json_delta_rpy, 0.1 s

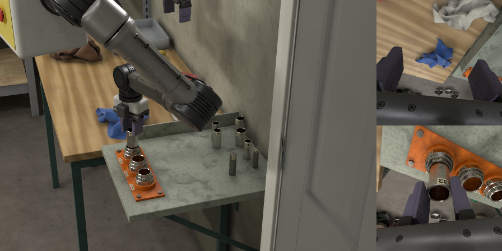R 245 -43 116, 0 0 -100, 40 -92 0, 32. L 563 239 329, 0 0 -100, 0 -100 0, 94. Camera -450 -1513 1057, 45 74 -50, 86 -51 1

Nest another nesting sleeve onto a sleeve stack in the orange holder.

{"right": {"position": {"x": 0.1, "y": 0.0, "z": -4.6}, "grip": 0.22}}
